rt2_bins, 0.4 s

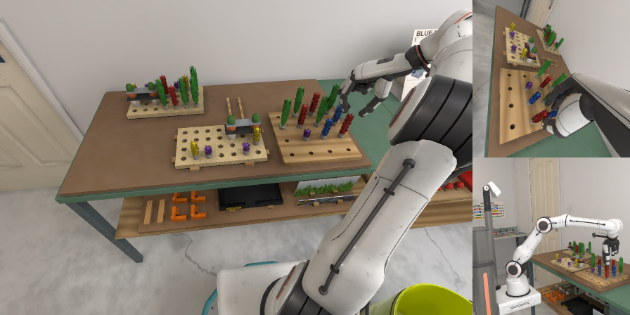R 585 -313 168, 0 0 -100, 64 77 0, 30, tips 21 41 177, 34 92 178, 9 92 177, -14 57 94, -30 56 84. Base. Camera 18 147 629, 65 -6 -76, -10 -100 0

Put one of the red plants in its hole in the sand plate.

0 129 128 108 128 128 128 217 129 131 128 128 123 128 128 124 128 128 128 128 128 128 128 128 128 128
